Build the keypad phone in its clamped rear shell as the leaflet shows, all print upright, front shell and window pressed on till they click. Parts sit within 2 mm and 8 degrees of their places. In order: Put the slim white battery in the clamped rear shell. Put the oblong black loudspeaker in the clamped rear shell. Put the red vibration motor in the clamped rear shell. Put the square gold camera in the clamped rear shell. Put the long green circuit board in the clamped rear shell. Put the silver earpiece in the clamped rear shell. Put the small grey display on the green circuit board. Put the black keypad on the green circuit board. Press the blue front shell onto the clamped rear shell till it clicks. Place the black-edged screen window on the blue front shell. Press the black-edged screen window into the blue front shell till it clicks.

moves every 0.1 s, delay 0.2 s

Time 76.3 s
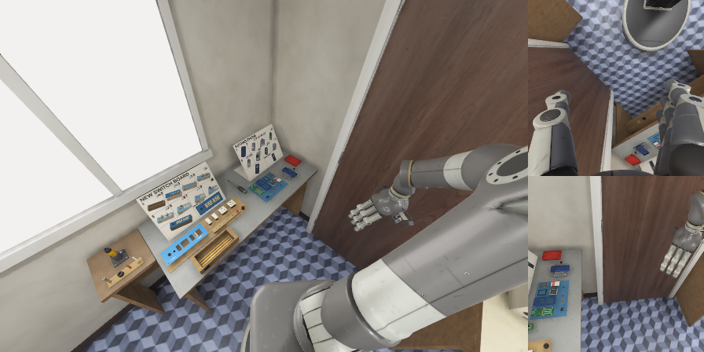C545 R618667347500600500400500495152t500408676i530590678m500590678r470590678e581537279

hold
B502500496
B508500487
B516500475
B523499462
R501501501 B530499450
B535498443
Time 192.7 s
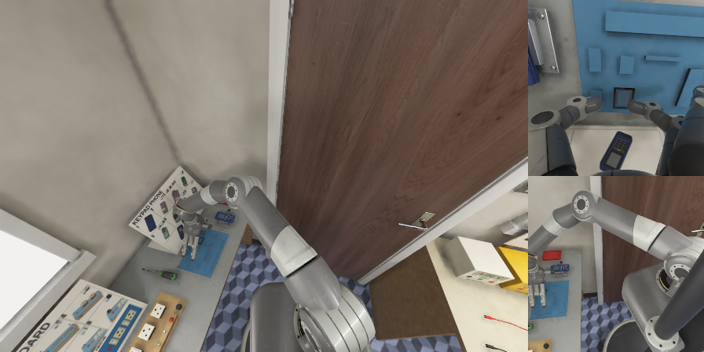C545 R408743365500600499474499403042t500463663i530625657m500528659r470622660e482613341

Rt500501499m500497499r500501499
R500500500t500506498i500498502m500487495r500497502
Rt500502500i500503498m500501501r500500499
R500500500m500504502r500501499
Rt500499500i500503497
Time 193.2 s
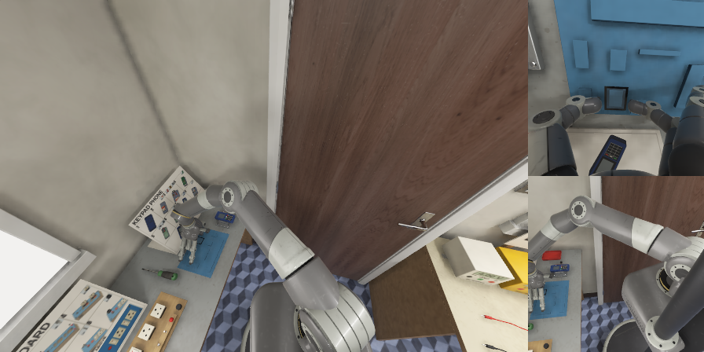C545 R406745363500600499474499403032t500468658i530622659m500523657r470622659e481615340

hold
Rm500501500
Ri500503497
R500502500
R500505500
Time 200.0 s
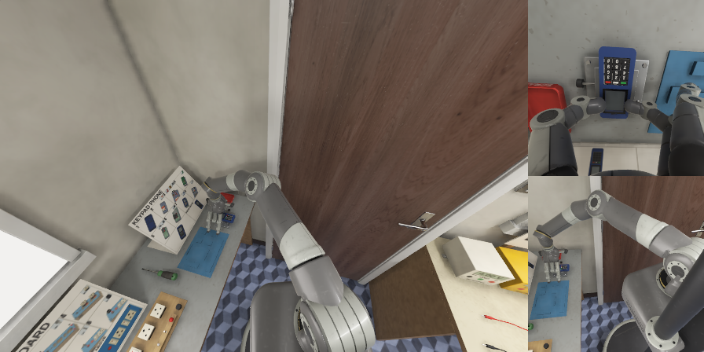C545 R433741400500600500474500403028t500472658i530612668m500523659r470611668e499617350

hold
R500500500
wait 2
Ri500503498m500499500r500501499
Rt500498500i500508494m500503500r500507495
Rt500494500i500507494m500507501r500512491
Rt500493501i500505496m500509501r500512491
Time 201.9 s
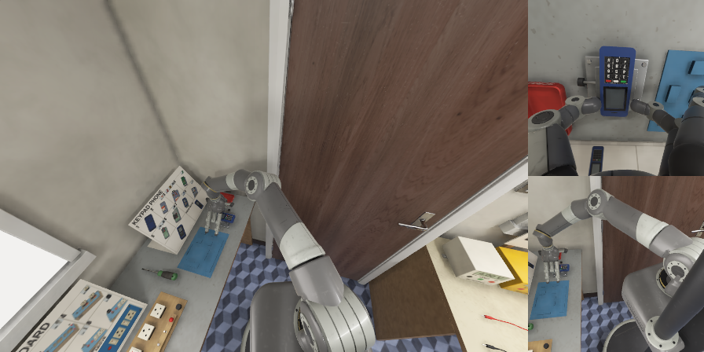C545 R433739400500600500474500403045t500465658i530625657m500533660r470625657e500616351

hold
hold
R500499500500500501500t500502500m500496500
Rt500510500m500488500
R501500501t500511500m500488500
Rt500504499m500498499r500499501
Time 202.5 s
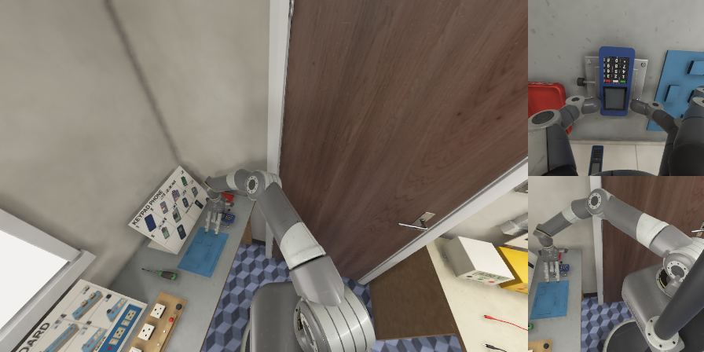C545 R433739400500600500474500403040t500467658i530625657m500530660r470625657e500616351

R500501500t500508497i500497503m500491495r500496503
R500502500t500501500i500499500m500498500r500499500
R500502500r500501499
R500503500t500502501i500502498
Rt500503499i500500501m500493498r500499501
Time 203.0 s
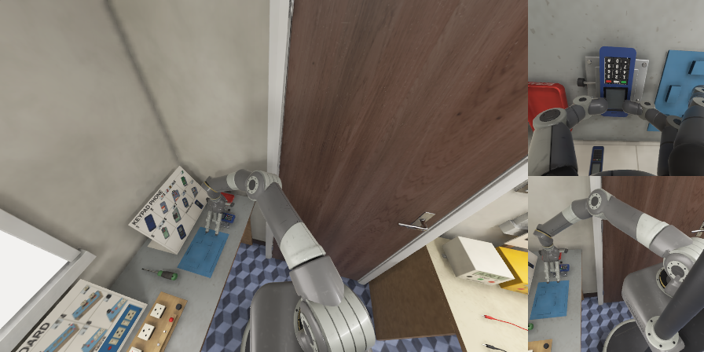C545 R433740400500600500474500403022t500475657i530623658m500520659r470623658e500616351

R501502500t500510495i500496504m500484492r500493506
R501502500t500502499i500499501m500498499r500499500
R500503500t500499501i500501499m500506502r500502498
Rm500510505
R500501499i500505496
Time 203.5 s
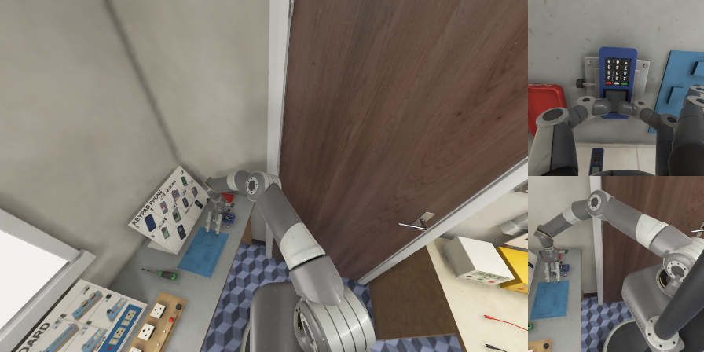C545 R433741400500600500474500403012t500480656i530621661m500515657r470622659e500618351

Rt500498502m500504502
Rt500498502i500502498m500503502
Rm500503502
Rm500503502
Rt500497502m500503502
R501503500
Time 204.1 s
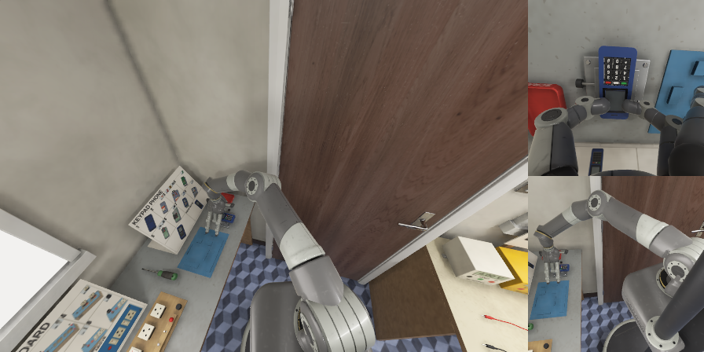C545 R433741400499600500474500403018t500478657i530625657m500520660r470624657e500617351

Rt500497502m500503502
hold
R501504500m500504502
hold
Rt500497503
Rm500504503
Rt500496503
R500503500t500491503m500509503
R500500500t500481502m500519502
R500496499t500479502m500521501
R500494499t500481501m500518500
R500492500t500495499m500502499
R500494500t500503499m500495499
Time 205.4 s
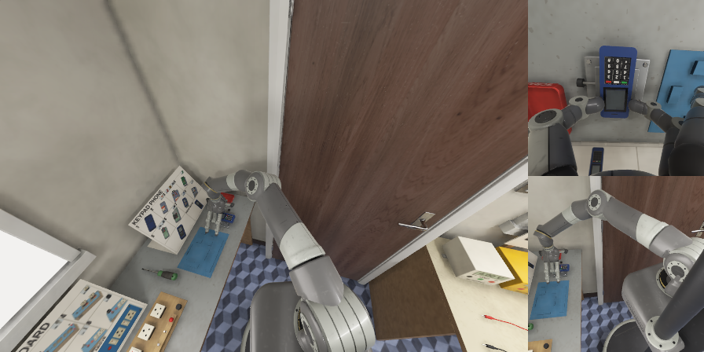C545 R433740400500600500474500403056t500460660i530625657m500539661r470624657e500616350

Rt500507499m500492499
hold
hold
hold
hold
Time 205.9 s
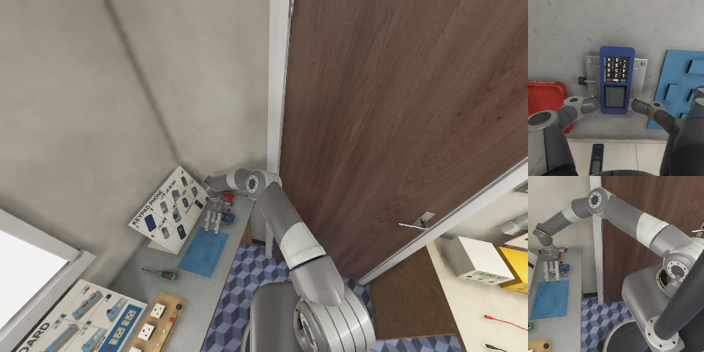C545 R433738400500600500474500403046t500464658i530625657m500533660r470624657e500615351

R500489500
R501477499
R505466492
R509460482
R514463472
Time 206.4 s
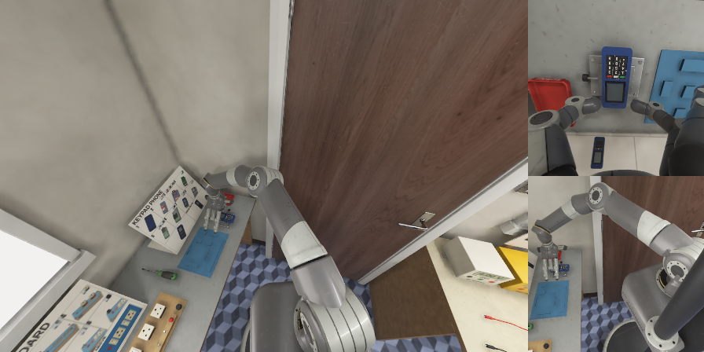C545 R434729398499600500474500403045t500465658i530625657m500533660r470624657e503606350

R518471465e522457495
R516480469e518468495
R512488478e511479495
R506495488e505491498
Re501499500
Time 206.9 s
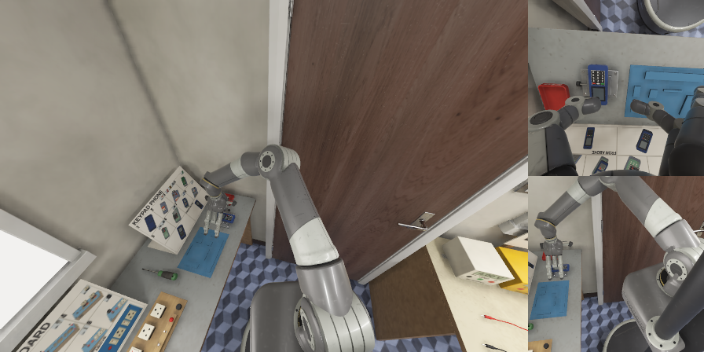C545 R442715383499600501474501403045t500465658i530625657m500533660r470624657e512585347

hold
R500500500
hold
hold
hold
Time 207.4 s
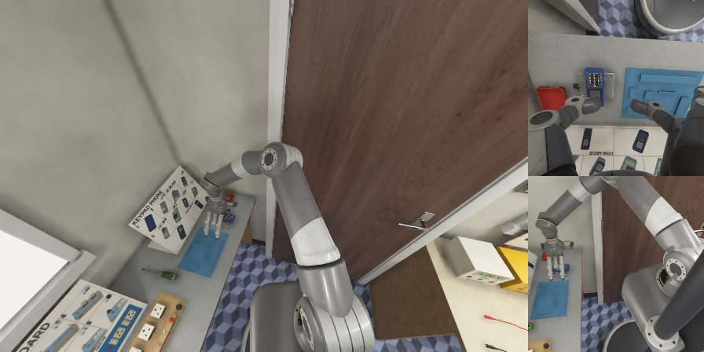C545 R442715382500600500474500403045t500465658i530625657m500533660r470624657e513585347

hold
hold
hold
hold
hold
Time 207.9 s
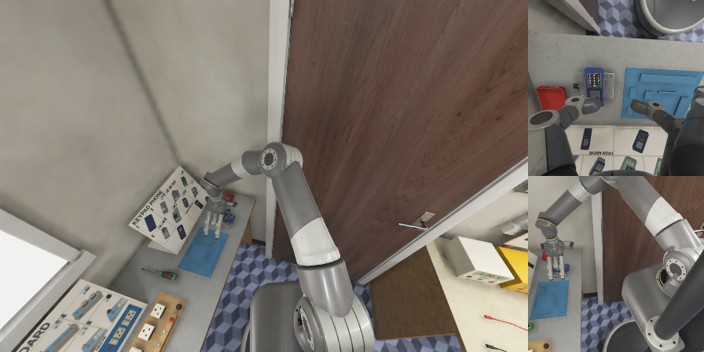C545 R442715382500600500474500403045t500465658i530625657m500533660r470624657e513585347

hold
hold
hold
hold
hold
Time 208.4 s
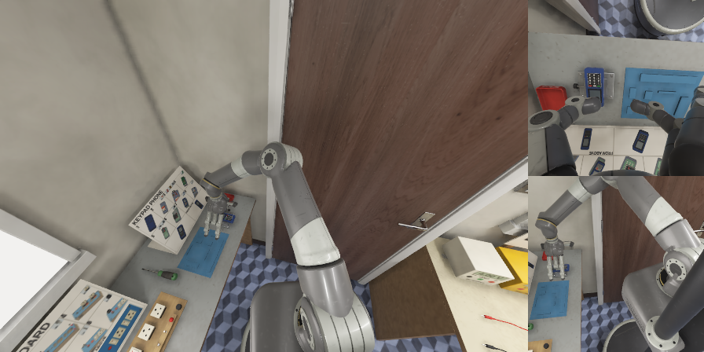C545 R442715382500600500474500403045t500465658i530625657m500533660r470624657e513585347

done
